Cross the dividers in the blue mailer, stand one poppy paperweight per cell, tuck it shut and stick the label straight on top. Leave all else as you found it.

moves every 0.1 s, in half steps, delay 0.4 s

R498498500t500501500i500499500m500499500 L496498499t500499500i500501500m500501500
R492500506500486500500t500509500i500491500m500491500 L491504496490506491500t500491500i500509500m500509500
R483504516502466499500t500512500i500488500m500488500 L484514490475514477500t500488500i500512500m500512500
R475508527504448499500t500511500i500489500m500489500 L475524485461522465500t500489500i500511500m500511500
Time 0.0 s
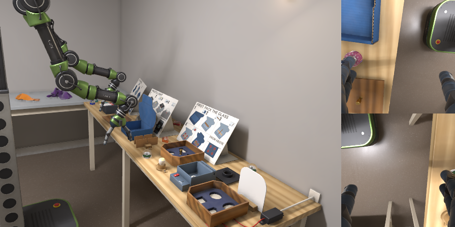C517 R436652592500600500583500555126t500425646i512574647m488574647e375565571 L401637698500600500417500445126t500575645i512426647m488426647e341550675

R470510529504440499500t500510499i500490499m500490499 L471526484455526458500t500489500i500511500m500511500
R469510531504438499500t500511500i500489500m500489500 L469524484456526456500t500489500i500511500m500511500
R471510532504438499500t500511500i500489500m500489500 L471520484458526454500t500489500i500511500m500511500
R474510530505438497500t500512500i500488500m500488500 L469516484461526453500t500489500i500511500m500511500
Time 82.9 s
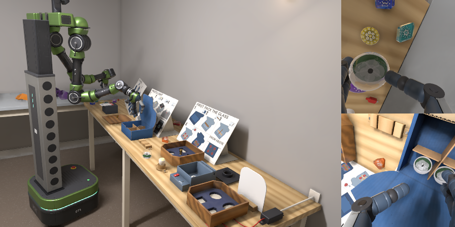C517 R459636683547587487430546554050t500508636i512575646m488575646e338620705 L335649897475595521429467562048t500490633i512425646m488424646e300608815

L576486397504542507500
L574486398504540507500
L573486397504540507500
R497498500 L573486400506540506500
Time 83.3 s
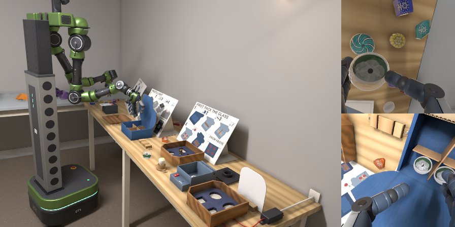C517 R459636683547587488430546554050t500508636i512575646m488575646e338620705 L350646878477592531449462577048t500490633i512425646m488424646e299613802

L569488407504538504500
L558490419503534506500
L535492447501522504500
L515496475
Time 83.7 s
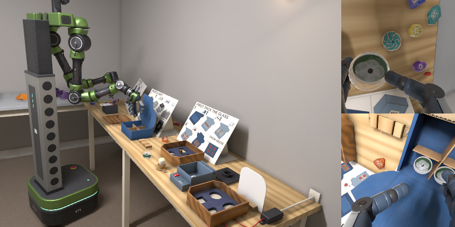C517 R459636682547587488430546554050t500508636i512575646m488575646e338620705 L364644860481590539473457586048t500490633i512425646m488424646e299614794

hold
hold
L497498500499500499500
L497496500
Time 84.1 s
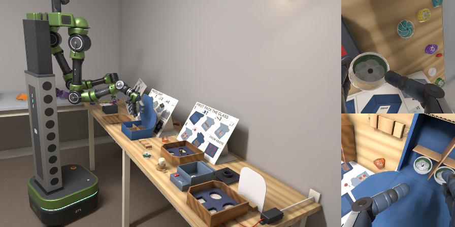C517 R459636682547587488430546554050t500508636i512575646m488575646e338620705 L374642847486588545491454588048t500490633i512425646m488424646e300615788

B498496499
B495489496
B492480493
B489472491
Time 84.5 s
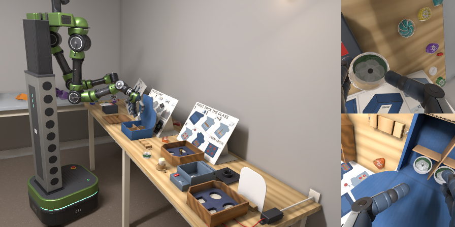C517 R459636683547587488430546554050t500508636i512575646m488575646e338620705 L374642847486589544491454589048t500490633i512425646m488424646e300615788

B486465488
B483459486
B480453484
B478448482
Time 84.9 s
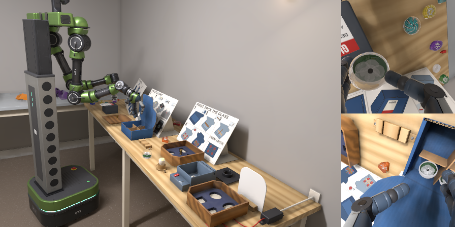C517 R460636675547587486431546555050t500508636i512575646m488575646e339620700 L378643840487589544492455589048t500490633i512425646m488424646e302615783

B477443480
B475440479
B474438479
B473437478
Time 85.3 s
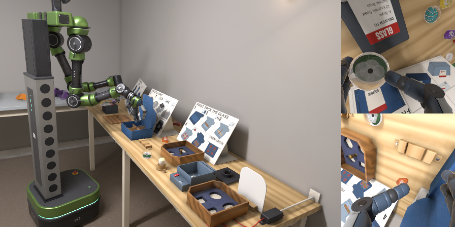C517 R466636648546587485433546558050t500508636i512575646m488575646e346620681 L391642817489589545496455589048t500490633i512425646m488424646e312615765

B473437478
B474438478
B475439479
B476442480
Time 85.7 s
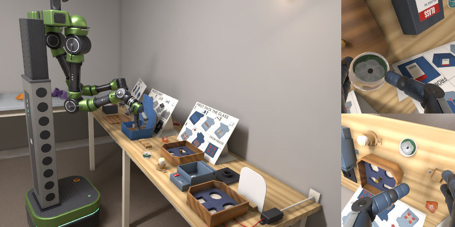C517 R473637605545587481437546563050t500508636i512575646m488575646e355620644 L410642779492589546503454589048t500490633i512425646m488424646e329615731

B477446482
B479451483
B482457485
B485463487
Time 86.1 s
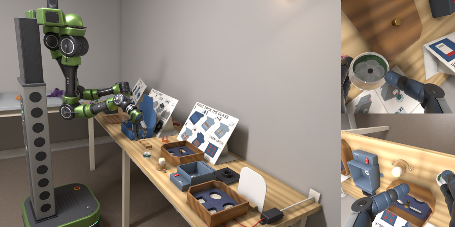C517 R476637571544587479441546567050t500508636i512575646m488575646e360620620 L423642748495589546508454589048t500490633i512425646m488424646e338615708

B488470490
B491477492
B494485495
hold
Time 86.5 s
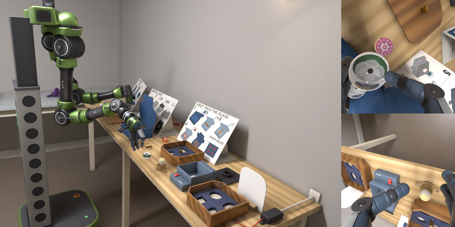C517 R476637541543587477445546570050t500508636i512575646m488575646e363620595 L433642721497589546512454588048t500490633i512425646m488424646e346615684

hold
hold
hold
hold
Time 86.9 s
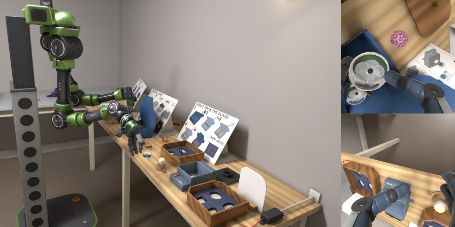C517 R476637529542587476446545571050t500508636i512575646m488575646e365620583 L437642709498589546514454588048t500490633i512425646m488424646e349615672

hold
hold
hold
hold
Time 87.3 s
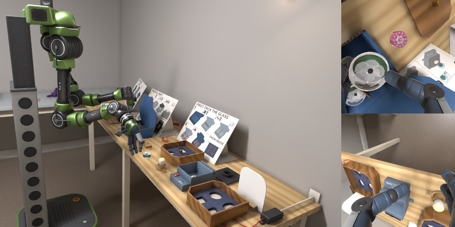C517 R476636530542587476446546571050t500508636i512575646m488575646e365620583 L436642711498589546514455588048t500490633i512425646m488424646e349615672

L504522498501504505500
L510546492501506510500
L510560492501506510500
L503556495
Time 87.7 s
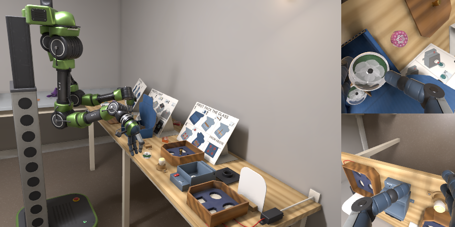C517 R476636529542587476446546571050t500508636i512575646m488575646e365620583 L436642710498589546514455588048t500490633i512425646m488424646e349615672

L495552497
L490550497499500502500
L490548497
L494544499
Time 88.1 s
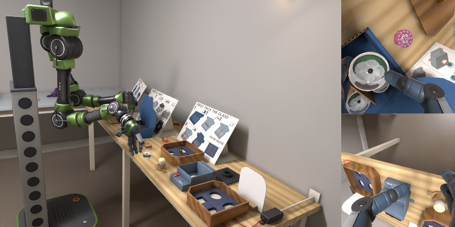C517 R476636529542587476446546571050t500508636i512575646m488575646e365620583 L438651709495588547519454587048t500490633i512425646m488424646e351614672

L497538498
L498534499
L497528498
L496524500
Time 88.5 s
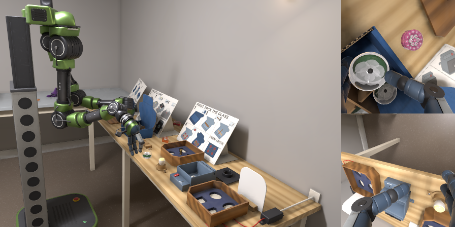C517 R476636529542587476446546571050t500508636i512575646m488575646e365620583 L437660708494588547519455587048t500490633i512425646m488424646e351614672

L496514500
L496506500
hold
hold
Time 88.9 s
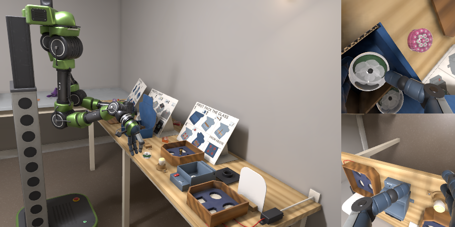C517 R476636529542587476446546571050t500508636i512575646m488575646e365620583 L437667708494588547519455587048t500490633i512425646m488424646e351614672

hold
hold
L499500502
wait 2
Lt500506505i500500501m500500501
Lt500514509i500500501m500500501
Lt500518510i500501500m500501500
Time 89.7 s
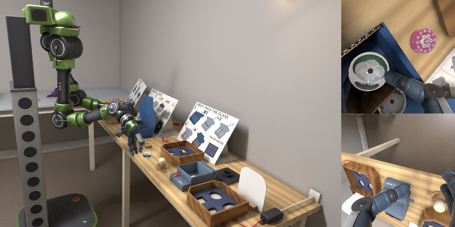C517 R476636529542587476446546571050t500508636i512575646m488575646e365620583 L437668708494588547519455587048t500490633i512425646m488424646e351614672

L497500501t500510506m500500499
Lt500499499i500500499
L496500502501500498500t500491495
hold
hold
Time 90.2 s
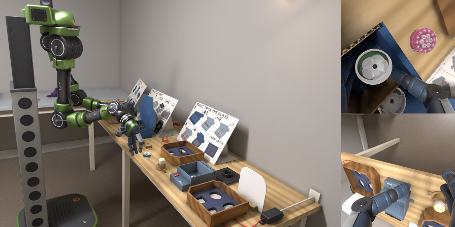C517 R476636529542587476446546571050t500508636i512575646m488575646e365620583 L437668708494588546520455587059t500501640i512425646m488425646e351614672

hold
L497500501
hold
hold
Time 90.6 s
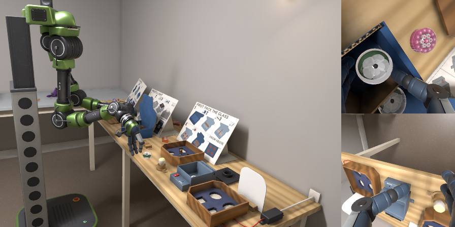C517 R476636529542587476446546571050t500508636i512575646m488575646e365620583 L437668708495588547519455587054t500496637i512425646m488424645e351614672

hold
hold
hold
hold
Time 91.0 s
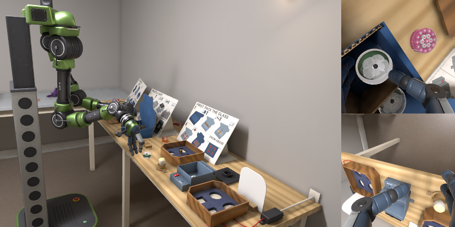C517 R476636529542587476446546571050t500508636i512575646m488575646e365620583 L437668708495588547519455587053t500495637i512425645m488424645e351614672

hold
hold
R502506532501496503500 L499476502
R507516565499492506500 L501454503
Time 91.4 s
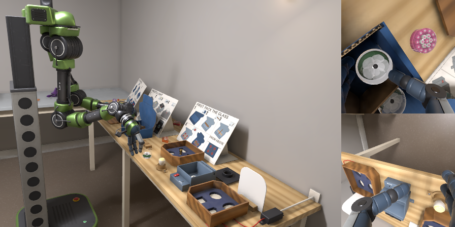C517 R476636529542587476446546571050t500508636i512575646m488575646e365620583 L437668708495588547519455587053t500495637i512425645m488424645e351614672

R510524595499486509500 L502436504
R511530609500484512500 L502432504
R513532618500484512500 L502430504
R514532619500484512500 L499432506
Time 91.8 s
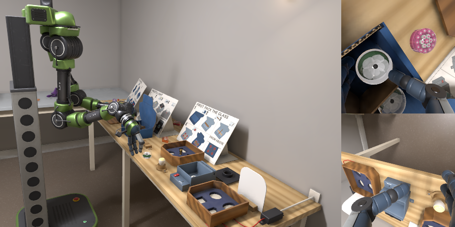C517 R476637531542588476445545570050t500508636i512575646m488575646e365620583 L437667708495588547519455587053t500495637i512425645m488424645e351614672

R514532619500484512500 L478434521497496498500
R514532619502484513500 L451438538490494497500
R513532618502482513500 L428440552486492496500
R513530618500482512500 L414440560484490495500
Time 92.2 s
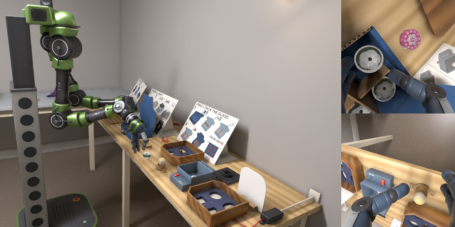C517 R479642549538590479437542565050t500508636i512575646m488575646e363620581 L437656709495588547519455587053t500495637i512425645m488424645e350614672

R513530618500482512500 L408440566483490494500
R515530617500484512500 L407440568483490494500
R513528609502486513500 L408440566483490494500
R511524593501488510500 L408440566483488494500
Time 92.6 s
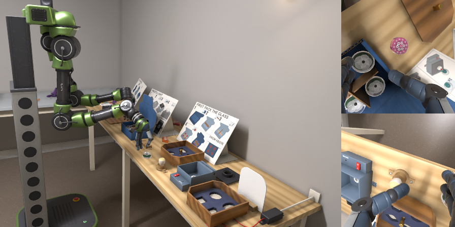C517 R482649574533593482426537557050t500508636i512575646m488575646e368620578 L429643716495591541515460590053t500495637i512425645m488424645e343617675

R506514560501492505500 L408438566485488493500
L409440564484488495500
R499500506502498501500 L415444558484490495500
L428452550487492494500
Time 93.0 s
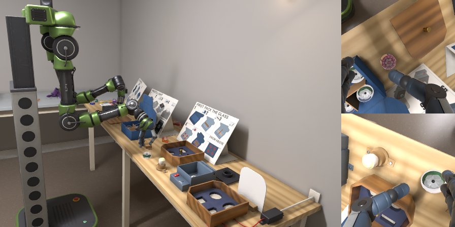C517 R484654592528595484419532550050t500508636i512575646m488575646e375621580 L414633726497595531509469595053t500495637i512425645m488424645e336619677

L452468532
L477484514
hold
hold
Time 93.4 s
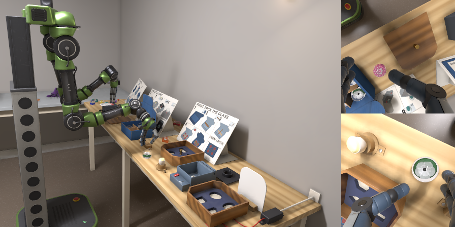C517 R485656600526595485417530547050t500508636i512575646m488575646e378621581 L398623738499598520501480598053t500495637i512425645m488424645e332619680

hold
hold
hold
Rt500488508i500508497m500508497
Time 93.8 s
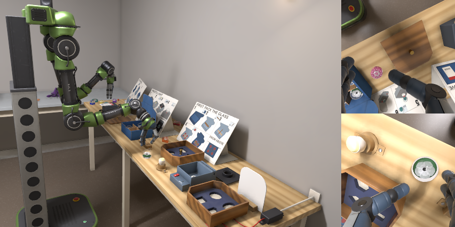C517 R485656600526596486417529547050t500508636i512575646m488575646e378621581 L392619742500598518499482598053t500495637i512425645m488424645e332619682

hold
Rt500490506i500507497m500507497
hold
hold
hold
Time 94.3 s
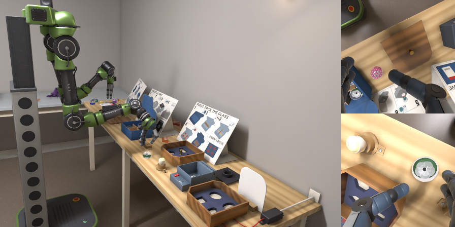C517 R485656600526596486417529547053t500506638i512576645m488576645e378621581 L392619742500598518499482598053t500495637i512425645m488424645e332619682

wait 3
R498522496
R498546496
R498562496
R498562499
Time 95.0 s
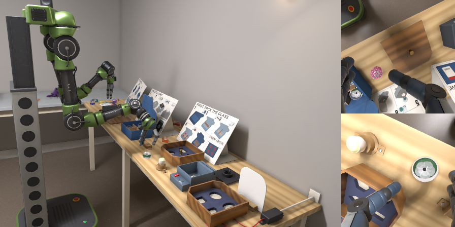C517 R485656600526596486417529547070t500496644i512583642m488583643e378621581 L392619742500598518499482598053t500495637i512425645m488424645e332619682

R498556499
R498544499
R498526499
hold
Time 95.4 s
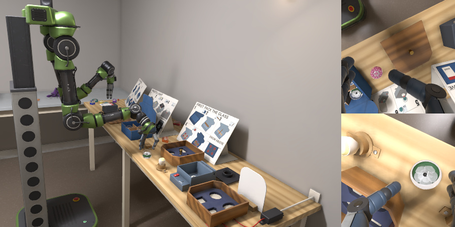C517 R485664600526596486417529547070t500496644i512583642m488583642e377621581 L392619742500598518499482598053t500495637i512425645m488424645e332619682

hold
hold
Rt500507496i500494503m500494503
Rt500518489
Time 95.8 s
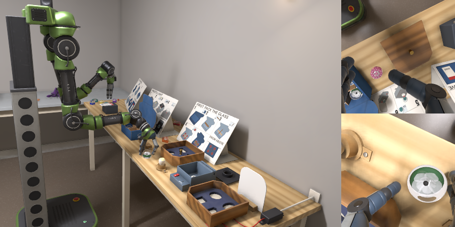C517 R485672600526596486417529547070t500496644i512583642m488583642e377621581 L392619742500598518499482598053t500495637i512425645m488424645e332619682

Rt500517489i500484506m500484506
Rt500512490i500484506m500484506
Rt500510490i500484506m500484506
Rt500513488i500484505m500484505
R498500499i500484505m500484505
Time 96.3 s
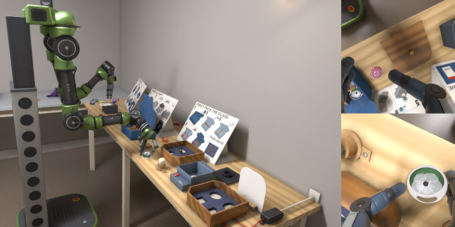C517 R485672600526596486417529547054t500507637i512578645m488578645e377621581 L392619742500598518499482598053t500495637i512425645m488424645e332619682

Rt500512490
hold
hold
R498476499
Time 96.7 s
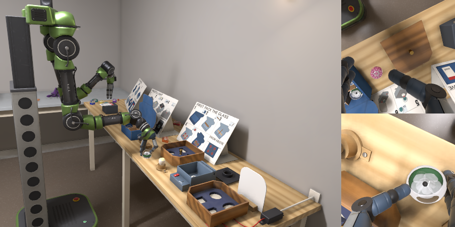C517 R485672600525596486416529547048t500509634i512575646m488575646e377621581 L392619742500598518499482598053t500495637i512425645m488424645e332619682

R497450501
R494420513498498499500
R487408532
R475424564497496498500
R464454593495496497500
R457476609493494496500
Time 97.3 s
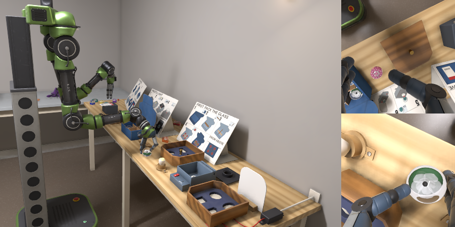C517 R485667600526596486417529547048t500509634i512575646m488575646e377621581 L393619742500598518499482598053t500495637i512425645m488424645e332619682

R455482616493494496500
R455484616492494498500
R454486617494494499500
R454484617495494497500
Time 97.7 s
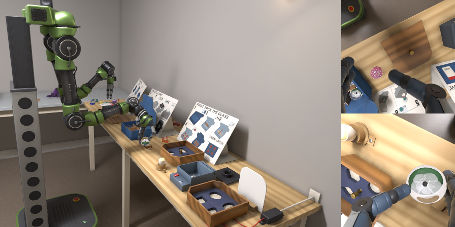C517 R480655612528595484416532544048t500509634i512575646m488575646e378621582 L392619742500598518499482598053t500495637i512425645m488424645e332619682

R455484616495494497500
R455484616495494497500
R455486616495494497500
R454486615495494497500
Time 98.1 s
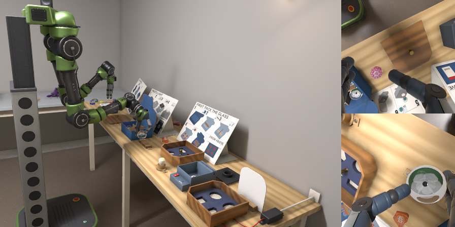C517 R472653634531593480415536539048t500510634i512575646m488575646e382620587 L392619742500598518499482598053t500495637i512425645m488424645e332619682

R455488613494494494500
R457490605497494493500
R464494590497494493500
R475496557
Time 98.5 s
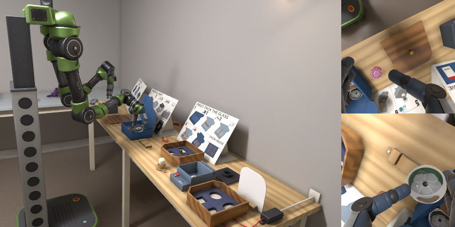C517 R464650655535591478415541534048t500510634i512575646m488575646e386618598 L392619742500598518499482598053t500495637i512425645m488424645e332619682

R489496526
hold
hold
hold
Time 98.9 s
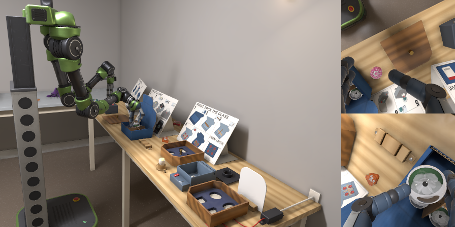C517 R457649673539589476416545530048t500510634i512575646m488575646e388614611 L392619742500598518499482598053t500495637i512425645m488424645e332619682

hold
hold
hold
R499496497
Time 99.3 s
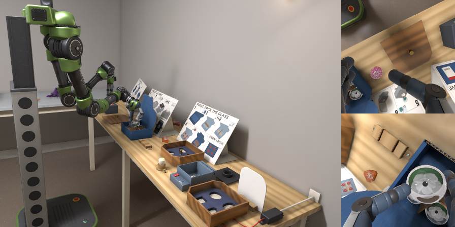C517 R457649675540589476416545529048t500510634i512575646m488575646e388613613 L392619742500598518499482598053t500495637i512425645m488424645e332619682

hold
hold
R499498497
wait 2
R501516498496498502500
R502536501491496504500
R500548500
R495550497
R493548496
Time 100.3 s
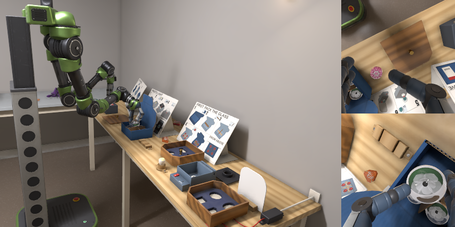C517 R457649675540589476416545529048t500510634i512575646m488575646e388613613 L392619742500598518499482598053t500495637i512425645m488424645e332619682

R495544497
R497538498
R498532496499500502500
R498528496
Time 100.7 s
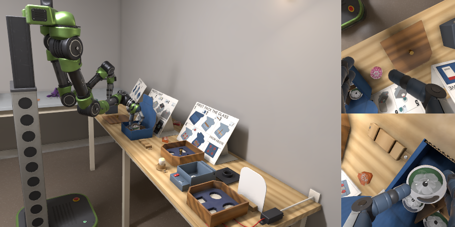C517 R457657675539588473415545526048t500510634i512575646m488575646e388613614 L392619742500598518499482598053t500495637i512425645m488424645e332619682

R497524498
R497516498
hold
hold
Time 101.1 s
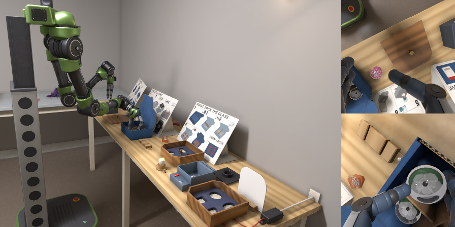C517 R456665675539588473415545526048t500510634i512575646m488575646e388613615 L392619742500598518499482598053t500495637i512425645m488424645e332619682

hold
Rt500493505i500500501m500500501
Rt500489507i500500501m500500501
Rt500487508i500499500m500499500
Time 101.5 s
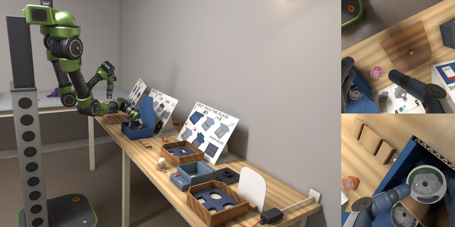C517 R456668675538588473414545526048t500510634i512575646m488575646e388613615 L392619742500598518499482598053t500495637i512425645m488424645e332619682

Rt500495503i500500499m500500499
R499500497t500503498i500500499
Rt500511493
hold
